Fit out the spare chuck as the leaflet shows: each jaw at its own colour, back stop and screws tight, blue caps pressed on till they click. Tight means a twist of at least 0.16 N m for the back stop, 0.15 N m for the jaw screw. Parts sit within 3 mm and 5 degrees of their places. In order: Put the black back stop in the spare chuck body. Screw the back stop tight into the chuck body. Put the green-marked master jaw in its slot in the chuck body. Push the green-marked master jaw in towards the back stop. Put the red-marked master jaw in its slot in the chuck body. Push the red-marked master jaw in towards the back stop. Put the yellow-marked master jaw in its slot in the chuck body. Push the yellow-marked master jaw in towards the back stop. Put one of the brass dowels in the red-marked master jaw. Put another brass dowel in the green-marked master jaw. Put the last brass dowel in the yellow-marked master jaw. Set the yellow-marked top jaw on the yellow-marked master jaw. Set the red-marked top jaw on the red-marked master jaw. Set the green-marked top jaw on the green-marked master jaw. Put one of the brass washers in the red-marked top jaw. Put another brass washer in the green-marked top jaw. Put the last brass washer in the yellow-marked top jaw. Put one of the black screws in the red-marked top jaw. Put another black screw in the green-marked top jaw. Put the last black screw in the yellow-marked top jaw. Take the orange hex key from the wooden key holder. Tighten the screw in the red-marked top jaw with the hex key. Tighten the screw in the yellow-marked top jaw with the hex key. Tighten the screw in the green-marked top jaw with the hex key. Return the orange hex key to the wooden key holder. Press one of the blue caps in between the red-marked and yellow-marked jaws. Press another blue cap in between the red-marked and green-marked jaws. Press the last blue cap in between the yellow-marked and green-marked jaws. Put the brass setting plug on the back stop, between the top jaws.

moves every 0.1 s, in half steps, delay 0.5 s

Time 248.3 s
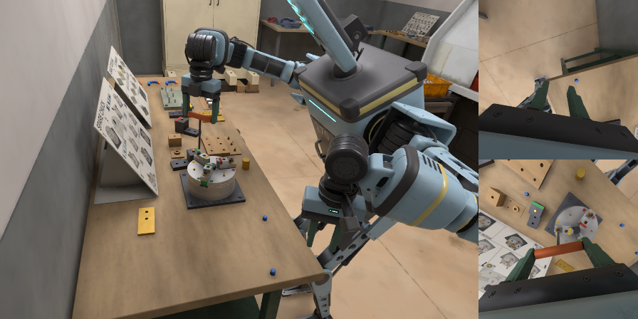C532 R477606477500600500590500457089e499572548 L551622364500600500403500523036e623588345

R504500497500618500500e504486499
R502500498500618500500
R502500498500618498500e506482497
R500500498500620500500
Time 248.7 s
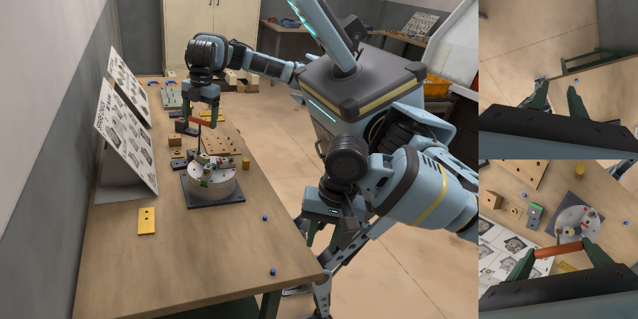C532 R477610477500600500584500445089e499572548 L551622364500600500403500523036e623588345

R500500498500620500500
R500500498500620500500e505484495
R498500498500618500500
R498500498500618500500e507480493
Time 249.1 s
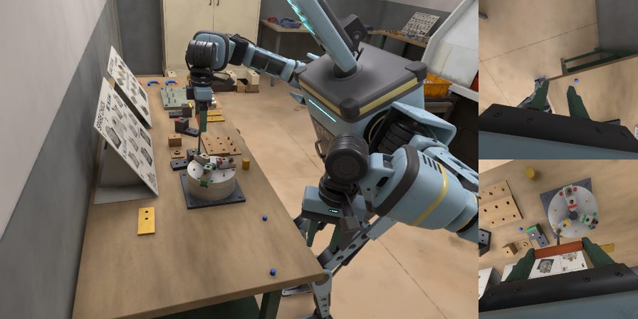C532 R477610476500600500512500401089e500568548 L551622364500600500403500523036e623588345

R498498500500618500500
R498498500500616498500
R498498502500612498500
R498500502500612498500
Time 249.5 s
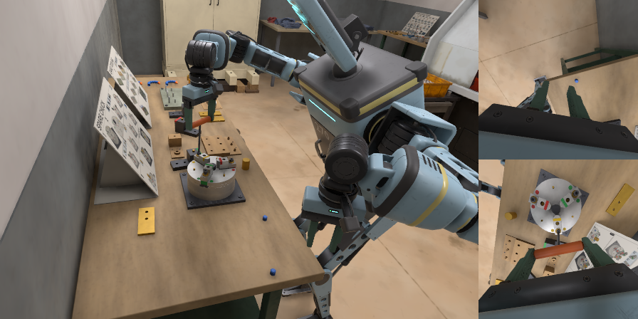C532 R477610475500600499430500428089e501565548 L551622364500600500403500523036e623588345

R498500502500616500500e508482497
R500500502500620498500
R501500504500620498500e510478498
R501500504500618500500
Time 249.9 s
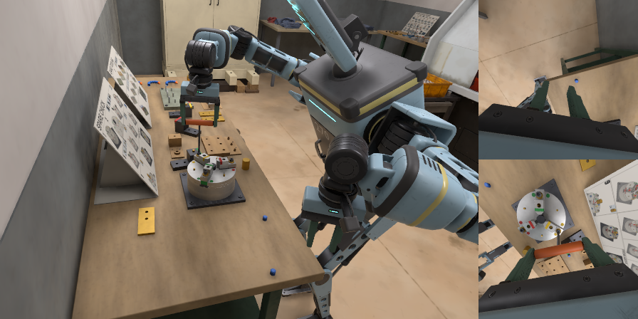C532 R476611475500600499400500507089e502562548 L551622364500600500403500523036e623588345

R501500504500618500500
R501500504500620500500e511478496
R501500504500620500500
R503500504500618500500e515472493
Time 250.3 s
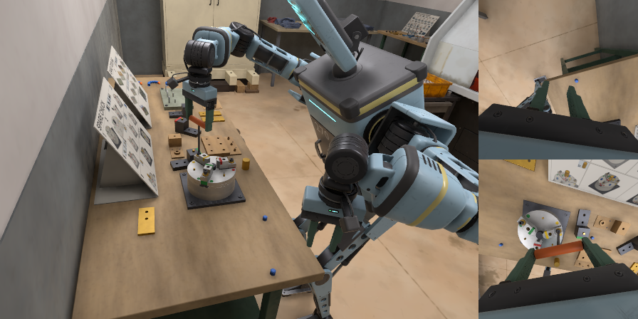C532 R476611476500600500441500581089e503559547 L551622364500600500403500523036e623588345

R503498504500616500500
R501496504502576500500
R500492502502526500500
R500484502502492500500
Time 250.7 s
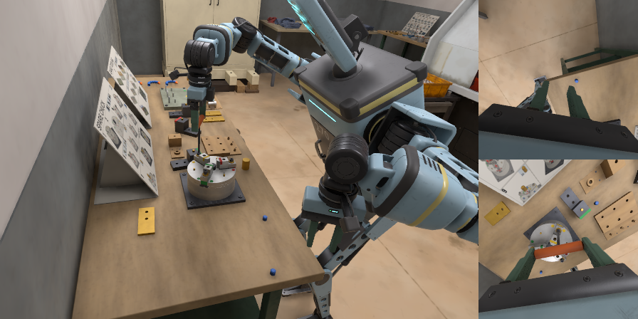C532 R476611476500600500525500597089e505554547 L551622364500600500403500523036e623588345

R500478500502474500500
R500484498500444500500e498504500
R499494496500408500500e492512503
R498498498500390500500
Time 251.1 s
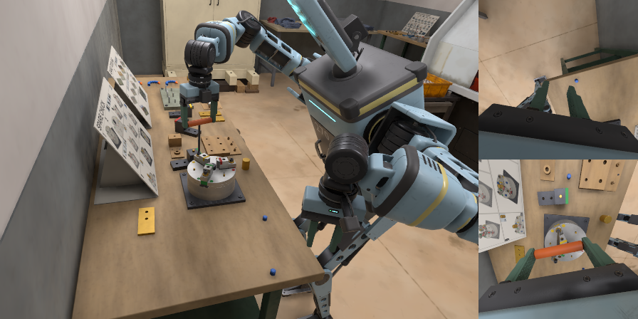C532 R476611477500600499585500553089e508550546 L551622364500600500403500523036e623588345

R498498498502386498500
R500498498502386498500e490522502
R501496496500386500500
R501496496500384500500e492516499
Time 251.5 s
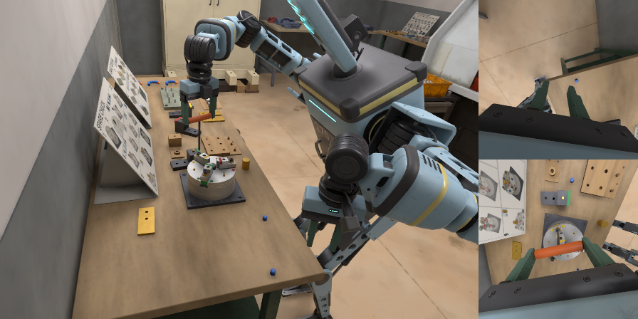C532 R476607477500600500572500569089e508550546 L551622364500600500403500523036e623588345

R501496496500384500500
R502498498502384500500e494516499
R502498498502384500500
R502496498502388500500e498508500
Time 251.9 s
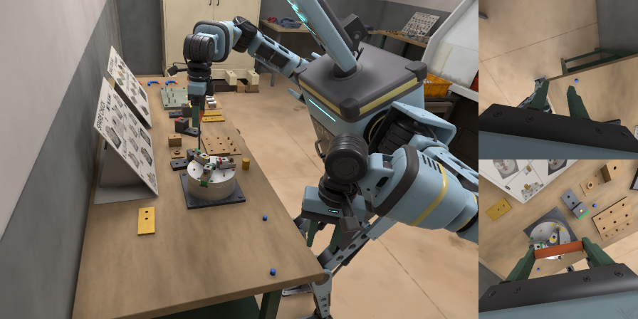C532 R476607476501600500508500600089e505555547 L551622364500600500403500523036e623588345

R502496500500394500500e498504502
R504498499500392500500
R504498501502388500500e494514499
R502498502502386500500
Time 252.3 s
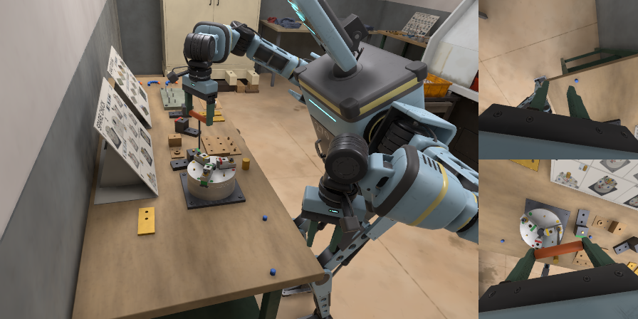C532 R476606476500600500422500563089e503558547 L551622364500600500403500523036e623588345

R502496502500384500500e497508505
R502498502500384500500
R502496502500384500500
R500498502502384500500e496512501
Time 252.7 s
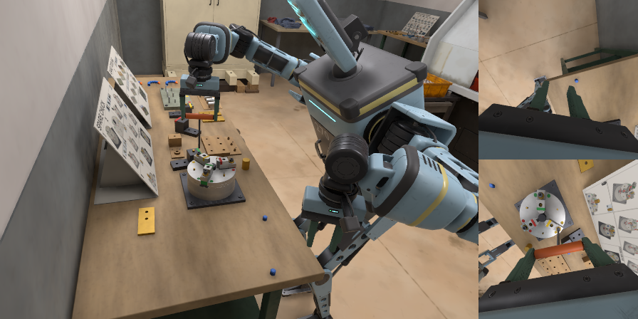C532 R477605475500600500401500486089e502561547 L551622364500600500403500523036e623588345

R499498504502386500500
R500496502502386500500
R500496502500384500500e496512501
R498498502500384500500
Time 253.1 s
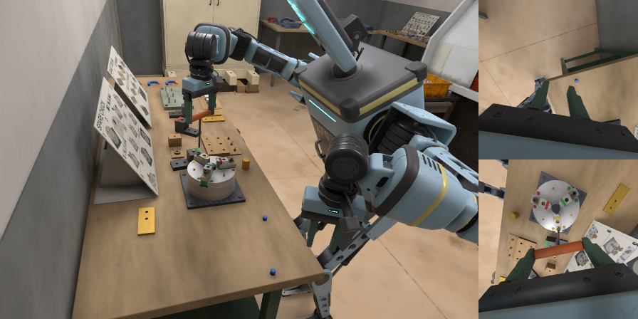C532 R477605476500600500446500416089e501563547 L551622364500600500403500523036e623588345

R499496504502384500500e498506500
R498498502502414500500
R500498500500460500500
R500502500
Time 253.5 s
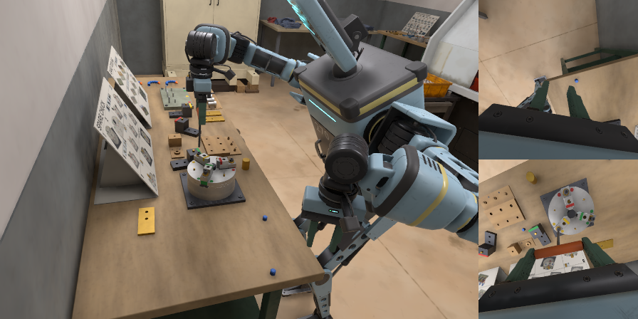C532 R477604476500600500518500402089e500567547 L551622364500600500403500523036e623588345

hold
hold
hold
hold
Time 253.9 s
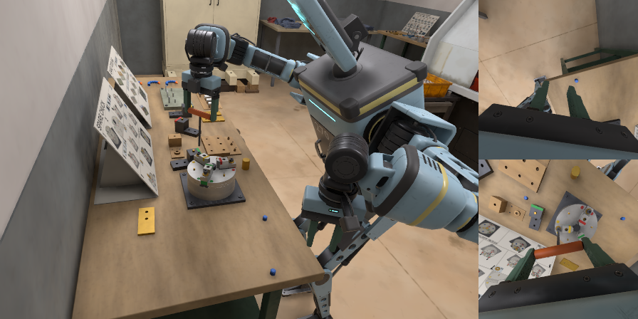C532 R477603477500600500588500452089e500568547 L551622364500600500403500523036e623588345

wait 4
R500510498500498500500
R500520498500496500500
R500524500500496500500
R498522500500496500500
R498520500
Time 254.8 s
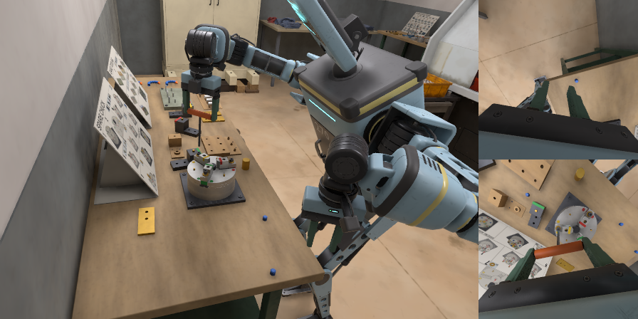C532 R477604477500600500590500456089e499569547 L551622364500600500403500523036e623588345

R500516500500506500500
R502508500500546500500e500498500
R502502498498588500500e502490502
R504500497498608500500
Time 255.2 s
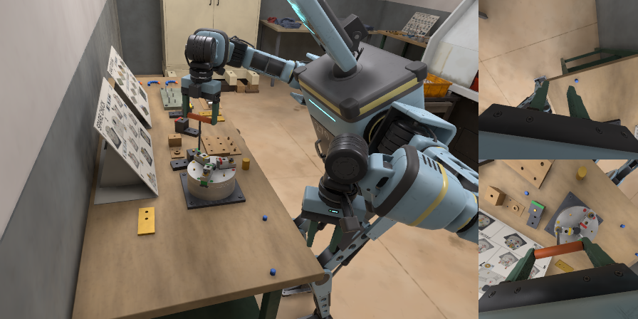C532 R477608477500600500591500458089e499571548 L551622364500600500403500523036e623588345

R503500495498612500500e504486499
R501500496500612498500
R501500496498612498500
R501500496498614500500e504486499
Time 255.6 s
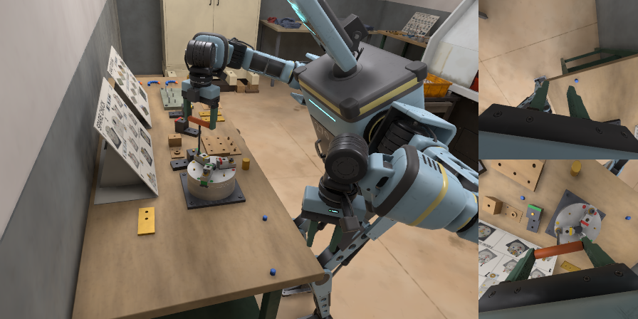C532 R477611477500600500579500439089e498572548 L551622364500600500403500523036e623588345

R502500498498614500500
R500500498498612500500e503484495
R498500498500612498500
R498500498500612498500e505484495
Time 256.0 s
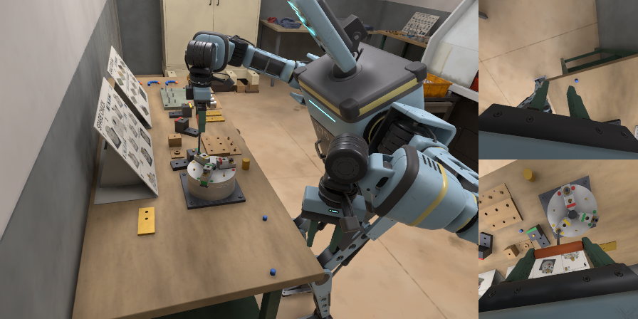C532 R477611476500600500508500400089e499569548 L551622364500600500403500523036e623588345

R498500498500612500500
R498500500500614500500e508480499
R498500500500614500500
R498500502500612498500
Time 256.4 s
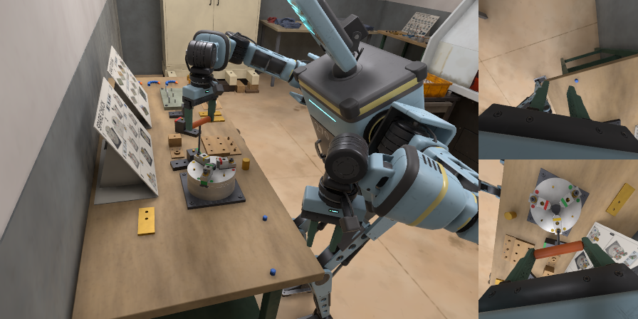C532 R477611475500600500431500428089e500567548 L551622364500600500403500523036e623588345

R498500502500612498500e506486501
R500500502500614498500
R500500502500612500500e510478500
R500500502500612500500
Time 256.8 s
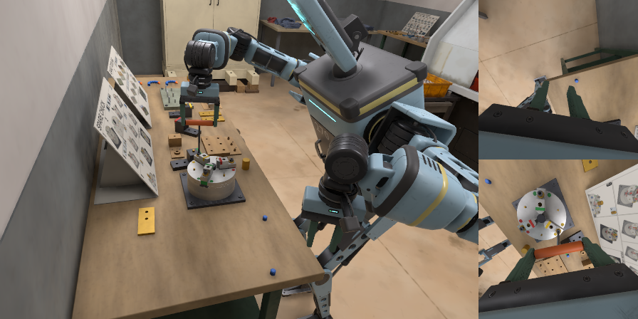C532 R476611475500600500400500503089e501563547 L551622364500600500403500523036e623588345

R500500502500612500500
R500500502500614500500e510480498
R500500502498606500500
R502500502500566500500
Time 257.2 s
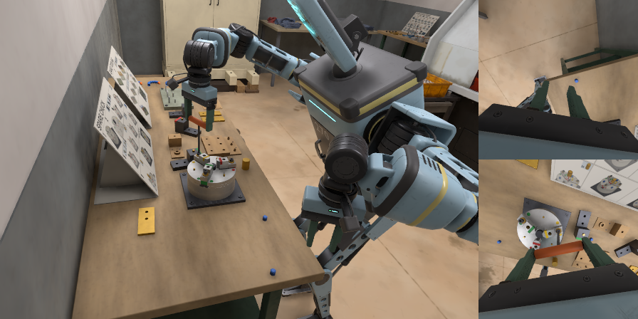C532 R476611475500600500436500577089e502560547 L551622364500600500403500523036e623588345

R500500500500526498500
hold
hold
hold
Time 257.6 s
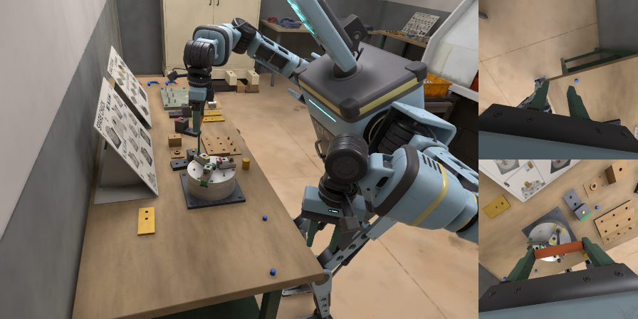C532 R476611476500600500514500599089e504556547 L551622364500600500403500523036e623588345

R500498500500494500500
R502492500500488500500
R502476498500484500500
R501460496500476500500e509484494
